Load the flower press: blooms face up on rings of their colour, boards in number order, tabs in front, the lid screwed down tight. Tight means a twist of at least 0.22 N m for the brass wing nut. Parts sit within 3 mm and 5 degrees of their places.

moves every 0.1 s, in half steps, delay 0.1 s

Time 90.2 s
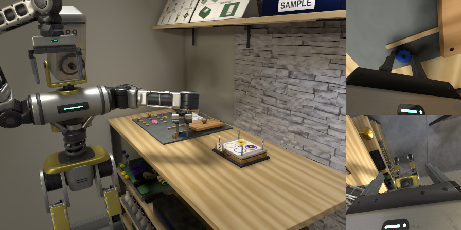C517 R414532455500600500411500454110e347500467 L509639606500600500600500490039e515571535

L500500500500500500497
hold
hold
L500500500500500500497
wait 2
L504466496
L510434490500502500500
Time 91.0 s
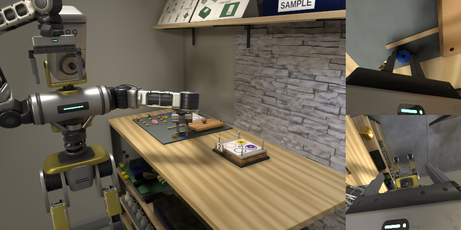C517 R414532456500600500411500454110e347500467 L510636606500600500600500490036e515571534

L527428467500508500500
L548440444500514500500
L565454427500516500500
L571466421498518500500
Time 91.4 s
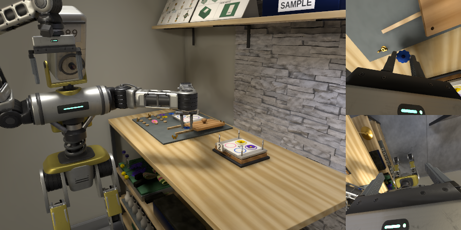C517 R414532455500600500411500454110e347500467 L519623595500600501598500482036e511568523

L571472419498518500500
L571474419500518500500
L571476417500518500500
L571478417500518500500
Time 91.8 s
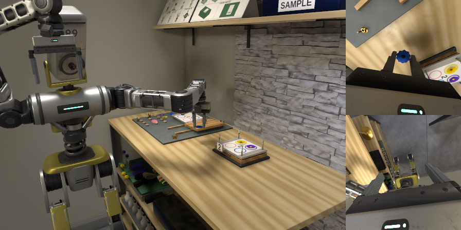C517 R414532455500600500411500454110e347500467 L534617578500600500595500469036e505566511

L573484419500520500500
L573492419498520500500
L573496417498518500500
L573500415500518498500
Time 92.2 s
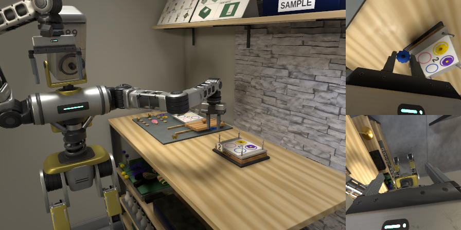C517 R414532456500600500411500454110e347500467 L550615560499600500590501456036e502565506

L573502417500518498500
L573504417498520500500e504494506
L573510419498520500500e509492514
L567522425500516498500
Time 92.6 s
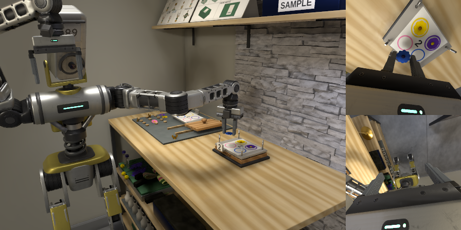C517 R414532456500600500411500454110e347500467 L565616542499600500582501443036e503565507

L546550450500510498500
L525572475500506498500
L510566494
L502542498
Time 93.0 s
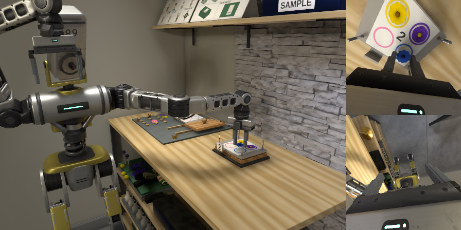C517 R414532456500600500411500454110e347500467 L572628535500600501579501439036e504571510

L500518500498500500500
L500506502
hold
L500500500
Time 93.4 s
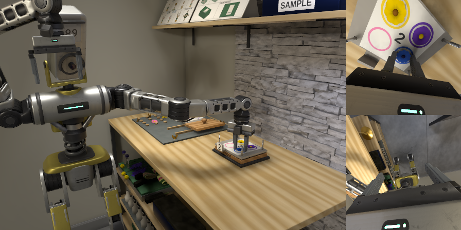C517 R414532456500600500411500454110e347500467 L572631535500600500579500439036e504572510

L500498500500500500511
hold
hold
hold
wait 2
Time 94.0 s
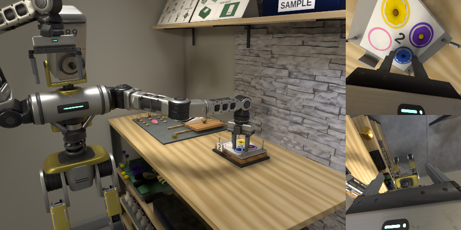C517 R414532455500600500411500454110e347500467 L572630535500600500579500439047e504572510

L500472500
L500442500
L500428500
L500438500
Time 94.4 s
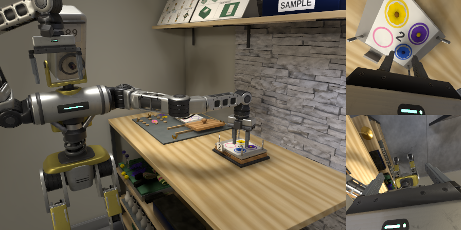C517 R414532455500600500411500454110e347500467 L572620535500600500579500439047e504568510

L500464500e502474502
L500488500
hold
hold
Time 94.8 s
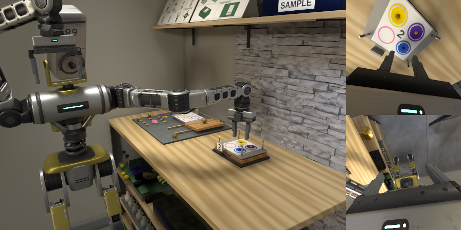C517 R414532456500600500411500454110e347500467 L572616535500600500579500439047e504564510

hold
B499500500
B493500500
B481500500
B467500500
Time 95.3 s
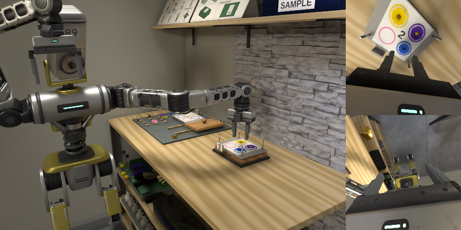C517 R413532458500600500411500454110e345500470 L571616537499600500579501439047e503564513

B455500500
B446500500
B440500500
B437500500
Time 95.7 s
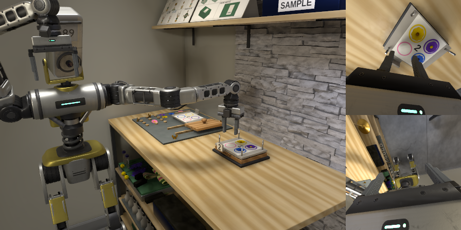C517 R403532478500600500411500454110e335500490 L560616557500600500579500439047e493564532

B437500500
B440500500
B446500500
B455500500
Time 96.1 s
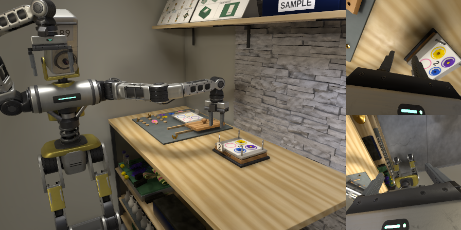C517 R391532501500600499411500454110e323500513 L548616580500600500579500439047e481564555

B467500500
B480500500
hold
hold
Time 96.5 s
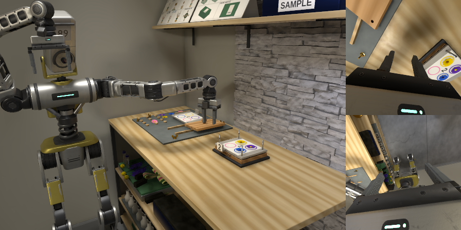C517 R386532510500600499411500454110e318500522 L544616590500600499579500439047e476564564

L500498502 B500500500
L493484526502496500500
L484470559504490500500
L478480593508484500500
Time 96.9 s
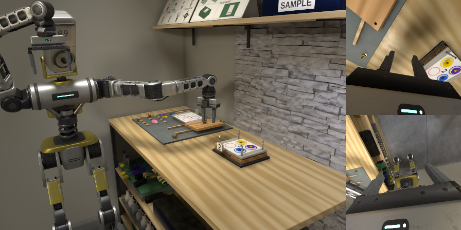C517 R386532510500600500411500454110e319500521 L542612595500600501581501441047e477563565

L471498619512480502500
L468508635514476501500e517512531
L466512638514476499500
L466512636514478499500
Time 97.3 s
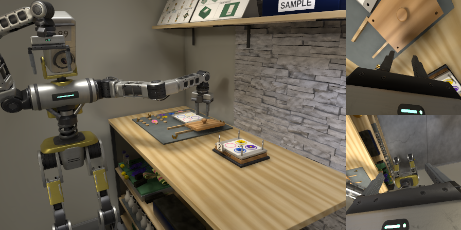C517 R386532510500600500411500454110e319501522 L535613622499599510590506456047e480566571

L466512636514478499500
L466514636514478497500
L466514636514478497500e523512565
L468512635514478497500
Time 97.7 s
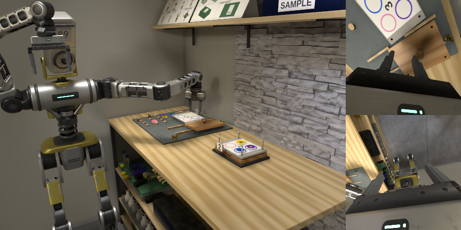C517 R386532510500600500411500454110e319500522 L528616651497598519596508472047e485570584

L468512635514478495500
L466512636514478493500
L465512634514478493500
L467512633514478495500
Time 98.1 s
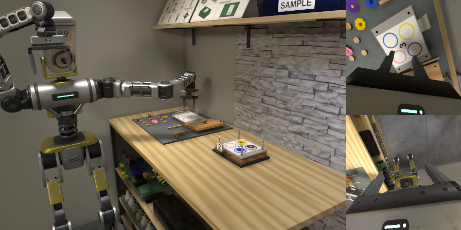C517 R386532510500600500411500454110e319500522 L521619680497596528599506489047e488572601

L468512635516478495500
L466514636516478493500
L467520629514480491500
L473538613510484494500
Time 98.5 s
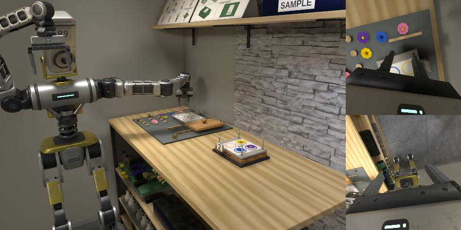C517 R386532510500600500411500454110e319500522 L513622709496593537600503505047e486572623

L480556591508488496500
L490554558
L499540528
L502522508
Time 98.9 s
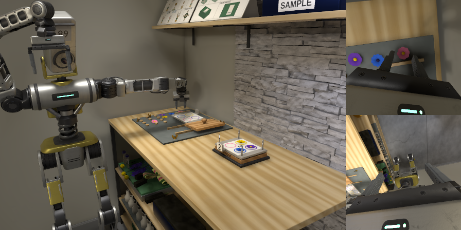C517 R386532510500600500411500454110e319500522 L510632723495591540599500511047e481570637

hold
hold
hold
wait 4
L500518506
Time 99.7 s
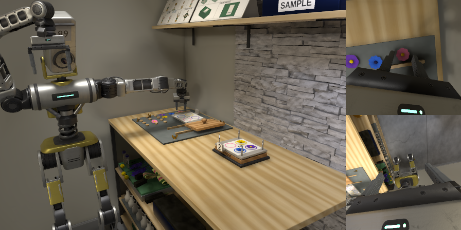C517 R386532510500600500411500454110e319500522 L510633723495591540599500511047e481570638

L498530512
L498524512
L500510506
hold
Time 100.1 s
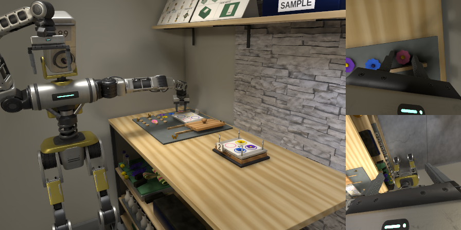C517 R386532510500600500411500454110e319500522 L510638725495591540599500511047e479569642

hold
L500500500500500500497
hold
L500500500500500500497
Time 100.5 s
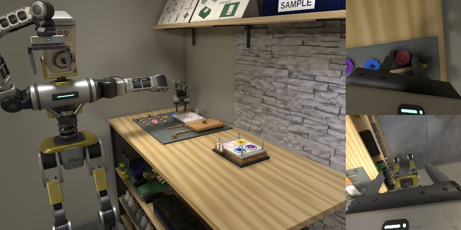C517 R386532510500600500411500454110e319500522 L510638725495591540599500511044e479569642

hold
L500500500500500500497
hold
L500500500500500500497
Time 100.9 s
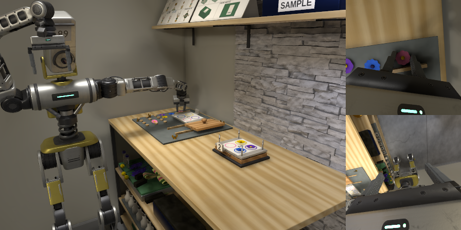C517 R386532510500600500411500454110e319500522 L510638725495591540599500511038e479569642

hold
hold
L500500500500500500497
hold
hold
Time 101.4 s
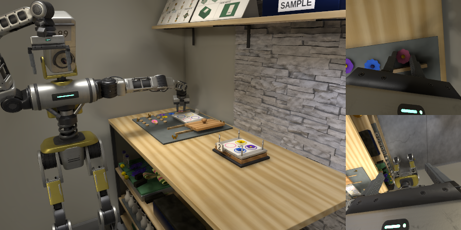C517 R386532510500600500411500454110e319500522 L510638725495591540599500511035e479569642

L501468484
L503438466500502500500
L513424431498512502500e538512408
L524430403492522504500
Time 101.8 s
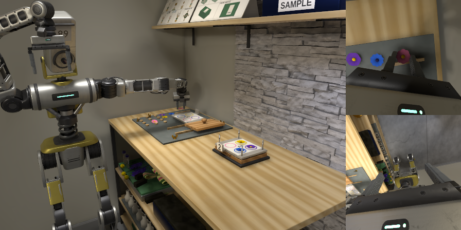C517 R386532510500600500411500454110e319500522 L511627718496592540600501507035e484571630

L535452378488534504500
L537478368488542506500
L536492362488546506500
L536496362488546506500
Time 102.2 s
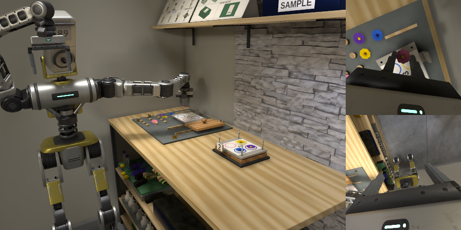C517 R386532510500600500411500454110e319500522 L519620691503594533598504478035e488573607

L536496362488546504500
L536494362488546504500
L538494362490546502500
L538494364492548500500
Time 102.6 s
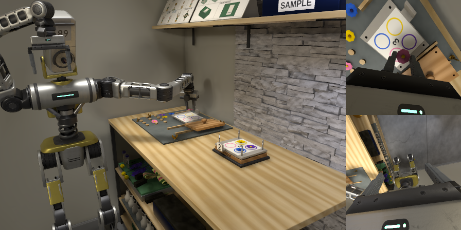C517 R386532510500600500411500454110e319500522 L527619661511597524584504446035e486573586

L536494364492548500500
L536492364492546498500e467484421
L538492362494546496500e467480429
L538492364496548496500
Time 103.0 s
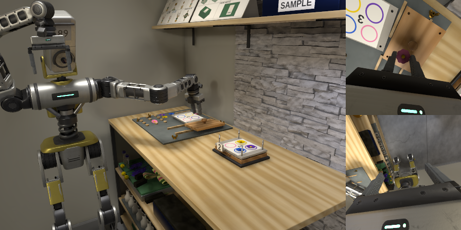C517 R386532510500600500411500454110e319500522 L535617632519597514561499420035e479570569

L536492364498548496500
L536492364498546494500
L538492364498546492500
L538492364498546492500
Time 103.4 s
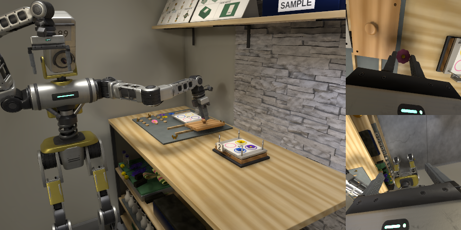C517 R386532510500600500411500454110e319500522 L543615603526596505529497404035e471569557

L538492364500546490500e471494467
L538494364502546488500e473494471
L537496366502546488500
L537502368502546488500
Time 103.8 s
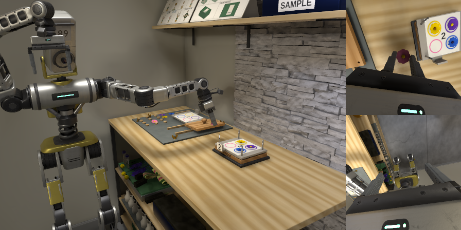C517 R386532510500600500411500454110e319500522 L551614574533594495495497400035e466569551

L539512376504542488500
L541526388504536488500
L541552428502522492500
L539572466500508496500
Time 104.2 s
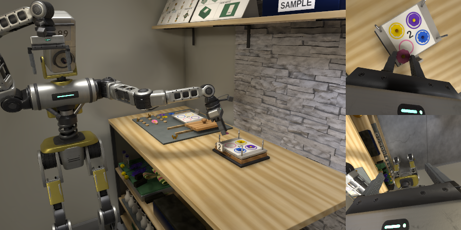C517 R386532510500600500411500454110e319500522 L560620551538592488469501405035e467573553

L530564491498500498500
L518540499
L508516504
hold
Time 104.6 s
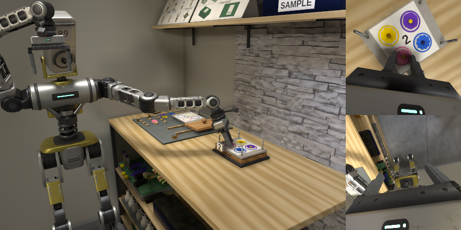C517 R386532510500600500411500454110e319500522 L564629549539591487469500405035e471578558

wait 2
L500500500
hold
L500500500500500500512
hold
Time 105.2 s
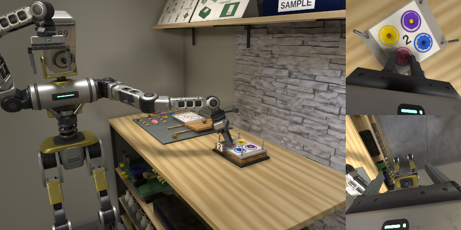C517 R386532510500600500411500454110e319500522 L564629549539591487469500405035e471578558

hold
hold
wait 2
L486468505e487478481
L473436515502500500497e477460465
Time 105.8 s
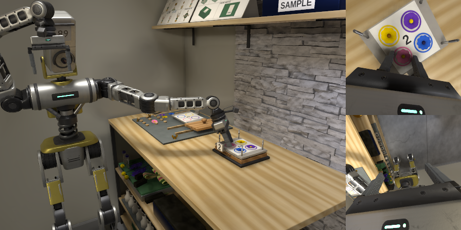C517 R386532510500600500411500454110e319500522 L564629550539591487469500405047e470576556

L464426546504504502500
L463440586510510504497
L469464617514514507500
L475486633516516509497
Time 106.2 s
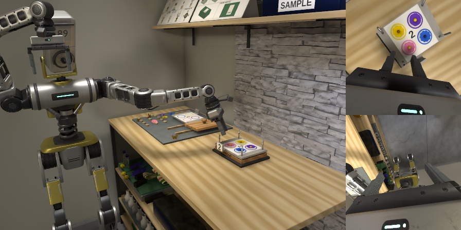C517 R386532510500600500411500454110e319500522 L557615562537592490465504407041e467570552

L480498641518518509500e531498533
L482504641518518509497
L482504639516518509500
L480506641516518509497
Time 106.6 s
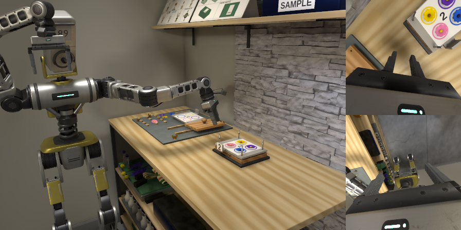C517 R386532510500600500411500454110e319500522 L552614592530595497452512413035e474570561

L480504641516518509500
L482504639516518511497e539502566
L482504639516518511500
L482506639516518511497
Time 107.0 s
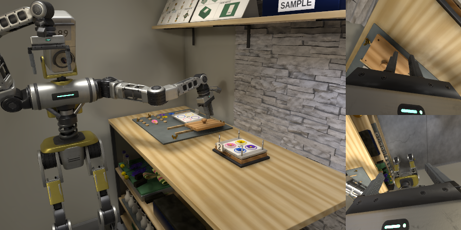C517 R386532510500600500411500454110e319500522 L548615622523597505440518422029e482572575

L482506639514518511500
L482504639514518511500
L480504639514518511500
L480504639514520511500
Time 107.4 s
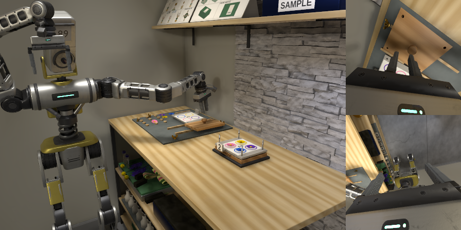C517 R386532510500600500411500454110e319500522 L544616652515598513428520433026e488574595

L482504639512518511500
L482506637512518511500e499484614
L483520629512516511500
L487532611510514510500
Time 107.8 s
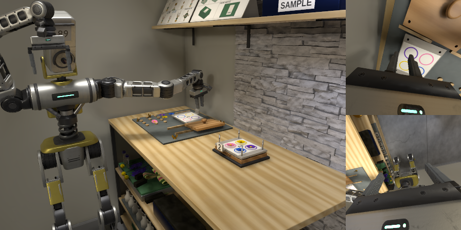C517 R386532510500600500411500454110e319500522 L539618681508598520418518446026e487572619

L495538572506508506500
L501534534
L502522508
hold
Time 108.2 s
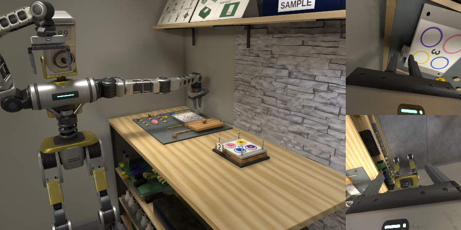C517 R386532510500600500411500454110e319500522 L538625695506597523415517451026e484571631

hold
hold
L502514504
L502528506
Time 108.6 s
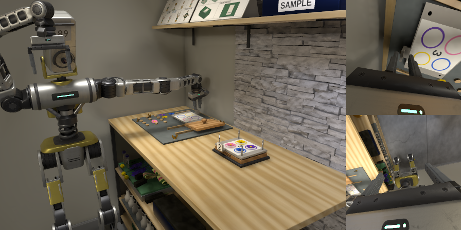C517 R386532510500600500411500454110e319500522 L538626695506597523415517450026e484571632

L502532508
L502528506
L502516506
L502508502
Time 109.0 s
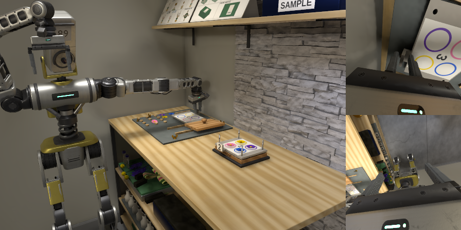C517 R386532510500600500411500454110e319500522 L539632696506597523415517450026e482572636

hold
hold
hold
L498500500500502500473
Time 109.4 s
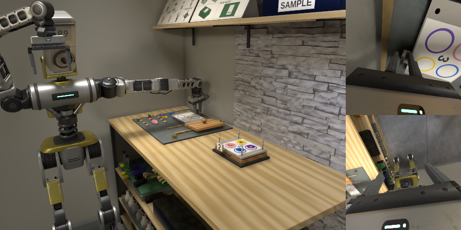C517 R386532510500600500411500454110e319500522 L539633696506597523415517450026e482572636

hold
L500500498500500500500
L502502500
hold
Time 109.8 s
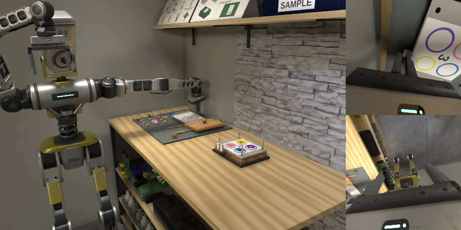C517 R386532510500600500411500454110e319500522 L538632696505597523415516451010e482571636

hold
L502486498
L500464492500500498500
L491446484498500500500
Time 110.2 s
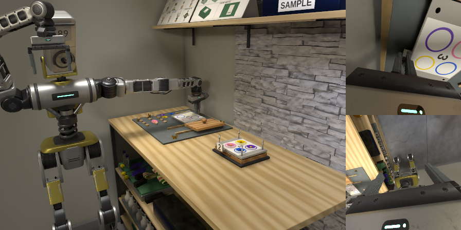C517 R386532510500600500411500454110e319500522 L538629695505598521415515450007e483571634

L481440481494500500500
L463440478484500503500
L447448474474500505500
L449458476472500507500
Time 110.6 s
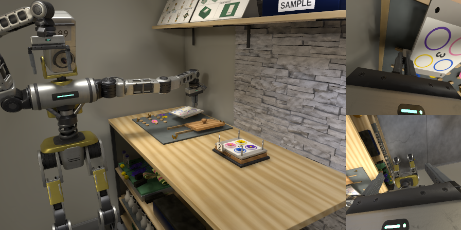C517 R386532510500600500411500454110e319500522 L531617691503599511415508449007e485570628

L459468480478500507500
L476482489488500504500
L490494496
hold
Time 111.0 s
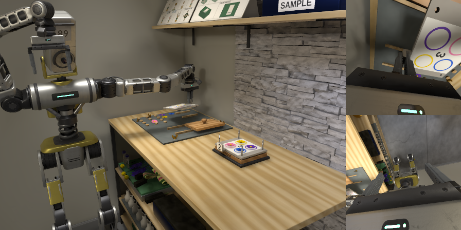C517 R386532510500600500411500454110e319500522 L525612688501600501414501449007e485569628

L498500500498500500500
hold
B501500500
L500500500 B509500500
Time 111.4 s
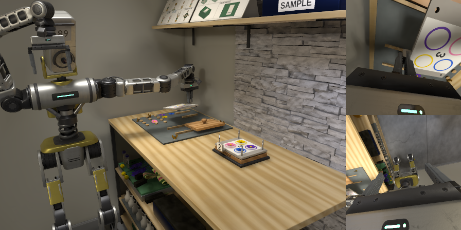C517 R386532510500600500411500454110e319500521 L525612688501600500414501449007e485569628

B523500500
L502500496500500502500 B538500500
B550500500
B556500500
